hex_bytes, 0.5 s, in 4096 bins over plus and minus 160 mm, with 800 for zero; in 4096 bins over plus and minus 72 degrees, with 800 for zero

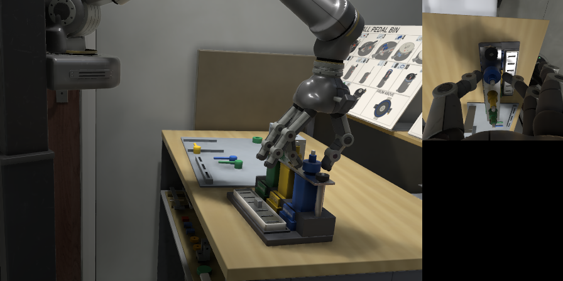R 228 251 907, -6 100 -1, -98 -6 -20, 42, tips 0 -35 176, 30 102 173, 0 31 178, -30 100 174. Base. Camera 1234, 2 24 97, 100 -6 0

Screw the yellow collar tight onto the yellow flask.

70F7F3599809803791AD28007E08018008B37778008298008008D7763800800800
